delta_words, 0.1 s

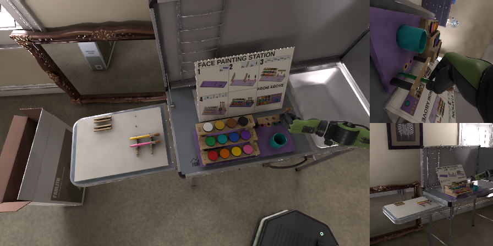R 413 795 387, -31 42 85, -94 -3 -33, 1, tips 15 35 124, 16 56 125, 6 45 63, -10 43 56. Base. Camera 1691, -2 91 41, 100 2 0

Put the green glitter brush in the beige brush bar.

R down 4 near 1 tipaway 0t502516494i503485494m500500500r500500500 B500500500
